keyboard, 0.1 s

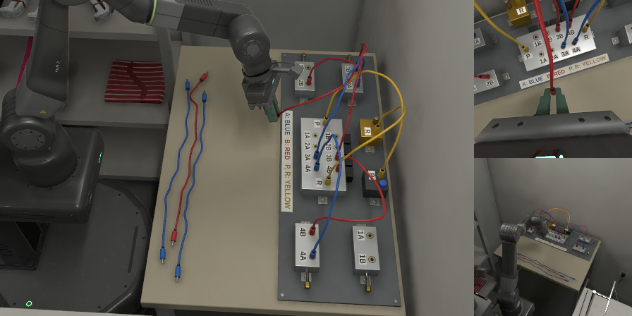R 86 1032 848, 28 96 -8, -28 0 -96, 10. Base. Camera 1948, 0 82 57, 100 0 0

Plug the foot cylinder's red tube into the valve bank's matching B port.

> d10 w7 k1 e3 l3 x10
